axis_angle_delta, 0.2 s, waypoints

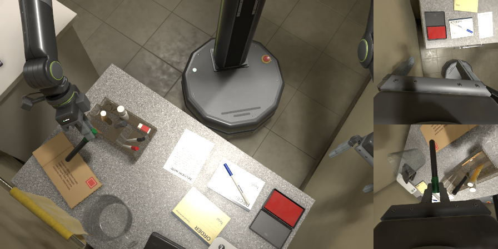R 417 -572 204, 45 23 -86, -88 -3 -47, 16. L 630 71 218, 10 -38 -92, -82 -56 14, 110. Camera 723 -367 1106, -30 5 -95, 17 99 0

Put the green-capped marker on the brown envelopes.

right position: -0.2 -1.1 -1.1; rotation: -0.53 -0.28 0.80 9.4; gripper: 1.0
left position: 0.0 0.0 0.0; rotation: -0.63 -0.78 0.02 0.1
